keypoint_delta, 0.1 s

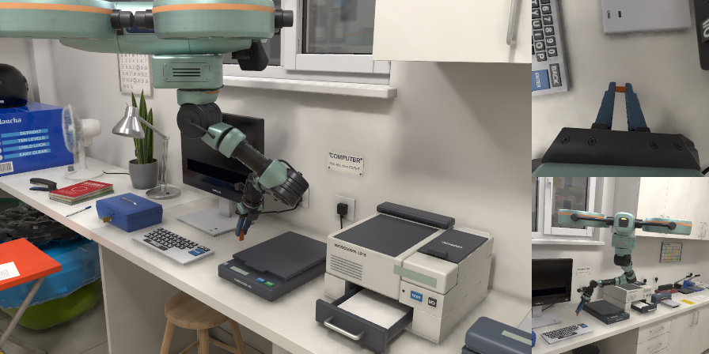R -86 629 1557, -26 88 39, 84 0 55, 17. Camera 685, 0 26 96, 100 0 0

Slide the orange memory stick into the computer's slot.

R477494510529500521504500497
